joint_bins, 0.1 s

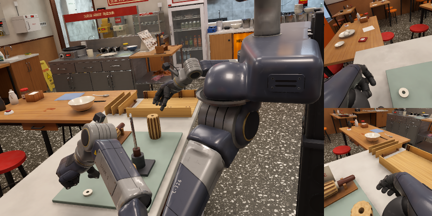R joints 75 78 -87 119 42 -67 104, 514 -269 164, 39 41 -82, 72 -69 0, 76, tips 15 2 125, 21 92 126, 4 92 125, -12 93 122, -27 95 107. L joints 71 62 -78 112 46 -71 65, 515 250 129, 17 -37 -91, -92 -39 -2, 28, tips 16 -18 106, 16 -77 107, 6 -44 74, -10 -40 66, -21 -39 60. Torso joints 522. Base. Camera -44 722 581, 45 -82 -36, -89 -44 -12

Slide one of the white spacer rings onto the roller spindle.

128 128 128 128 129 128 128 200 128 128 128 128 128 128 128 128 128 128 128 128 128 128 128 120 119 124 120 113 135 138 72 128 128 128 128 128 128 128 128 128 128 128 128 128 128 128 127 128 128 128
